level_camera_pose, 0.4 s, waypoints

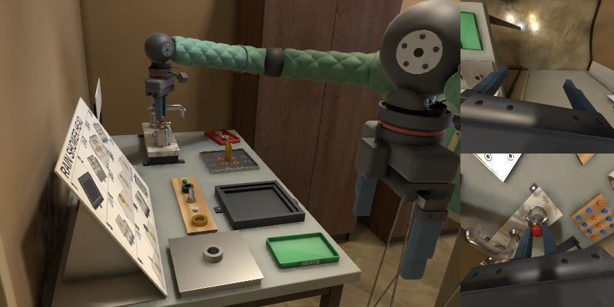R -204 344 1128, 0 100 1, -25 0 -97, 20. L 192 241 361, 0 100 0, 9 0 -100, 110. Base. Camera 493, 2 38 92, 100 -5 0
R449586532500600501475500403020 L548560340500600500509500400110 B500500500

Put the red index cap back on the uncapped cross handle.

R449588532500600500475500403000
